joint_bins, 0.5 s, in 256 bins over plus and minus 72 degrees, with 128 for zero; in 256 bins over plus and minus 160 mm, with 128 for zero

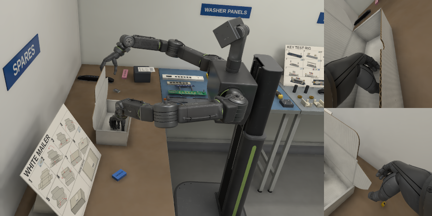R joints 94 48 -83 71 101 -58 12, 657 -236 1013, -3 33 -94, 96 26 6, 45, tips 12 11 105, 17 68 105, 4 68 105, -11 68 102, -23 70 92. L joints 93 24 -113 82 100 -38 -7, 567 24 818, -5 9 -100, -49 87 10, 44, tips 13 -11 104, 18 -67 105, 3 -69 105, -11 -68 102, -23 -71 91. Torso joints 639. Base. Camera 437 1279 1709, -5 -86 -51, -100 1 8

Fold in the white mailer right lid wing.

126 130 123 135 125 136 134 141 128 128 128 128 128 128 128 128 128 128 128 128 128 128 128 129 128 128 128 128 128 128 139 128 128 128 128 126 128 128 129 128 128 128 128 128 128 128 125 128 128 128
